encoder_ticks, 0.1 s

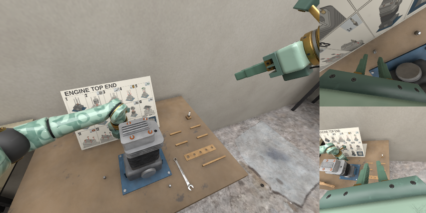R joints 118 72 -76 125 -109 81 0, 493 -235 414, 60 40 -69, 57 -82 2, 22. L joints 77 34 -83 90 -142 101 1, 522 175 40, 0 1 -100, -40 -92 -1, 30. Torso joints 264. Base. Head 0 41. Camera 182 0 566, 75 0 -66, 0 -100 0
3386,2862,1184,3467,805,2973,2046,22,2919,2435,1103,3070,437,3197,2060,30,264,0,0,2048,2049,2519

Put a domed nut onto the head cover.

3386,2862,1183,3467,805,2973,2046,22,2913,2433,1104,3060,443,3184,2042,30,264,0,0,2048,2049,2519
